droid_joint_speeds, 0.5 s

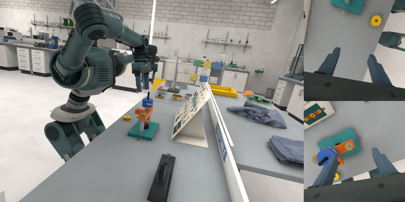R joints 132 34 -105 121 -66 81 93, 356 -99 265, 18 -3 -98, -18 -98 0, 70. L joints 130 76 -105 136 -61 87 -23, 291 229 240, 2 -24 -97, -99 -11 0, 57. Torso joints 350. Base. Camera 571 -902 448, -19 94 -28, 97 23 11

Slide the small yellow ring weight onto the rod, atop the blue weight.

[0.08, 0.95, -0.20, 0.33, -0.23, 0.25, -0.54, 0.37, -0.34, -0.43, -0.03, 0.08, 0.02, -0.29, -1.06, 0.45, 0.001, 0.000, 0.000, 0.000]
